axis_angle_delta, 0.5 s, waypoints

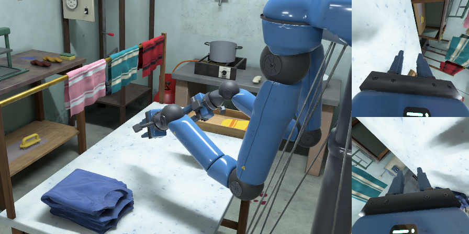R 471 -175 155, 75 4 -66, -58 52 -63, 36. L 563 -31 150, 67 -48 -57, 39 -42 82, 36. Base. Camera -21 1133 759, 34 -85 -39, -92 -39 5

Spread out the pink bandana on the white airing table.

right position: 4.2 1.4 1.7; rotation: -0.22 -0.86 0.46 16.8
left position: 2.5 3.0 1.4; rotation: -0.46 -0.80 0.39 14.6
base: 0.0 -0.1 0.0
